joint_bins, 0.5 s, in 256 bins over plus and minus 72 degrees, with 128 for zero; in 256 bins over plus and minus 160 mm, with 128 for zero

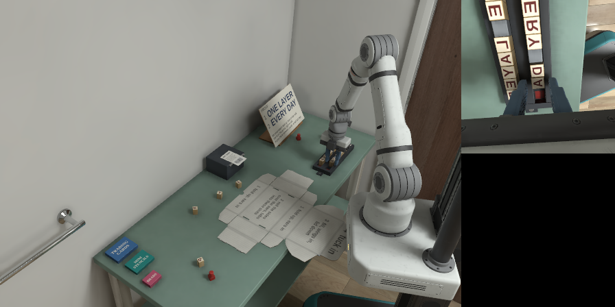R joints 68 35 123 0 23 47, 221 -402 41, -1 1 -100, -91 42 1, 31. Torso joints 516. Base. Camera 365 1089 1123, 15 -79 -59, -98 -19 1

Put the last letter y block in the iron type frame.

110 120 131 129 132 163 71 128 128 128 128
